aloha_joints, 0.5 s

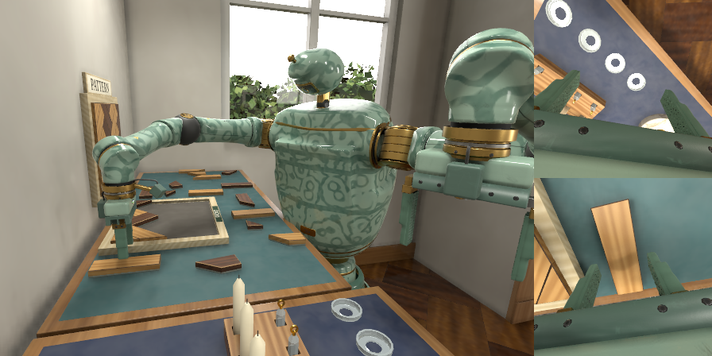R joints 110 14 -109 52 -103 96 -145, 664 -150 59, -1 1 -100, 49 87 1, 64. L joints 120 73 -86 94 152 -142 78, 482 456 213, -1 0 -100, 0 100 0, 110. Torso joints 212. Base. Camera 895 522 378, -70 -68 -23, -70 71 3
[2.096, 1.270, -1.497, 1.638, 2.646, -2.474, 1.357, 1.00, 1.915, 0.253, -1.900, 0.900, -1.792, 1.672, -2.533, 0.58, 0.212, 0.000, 0.000, 0.000]

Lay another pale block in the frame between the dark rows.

[2.096, 1.269, -1.497, 1.637, 2.645, -2.473, 1.356, 1.00, 1.879, 0.247, -1.903, 0.884, -1.801, 1.639, -2.505, 0.58, 0.212, 0.000, 0.000, 0.000]
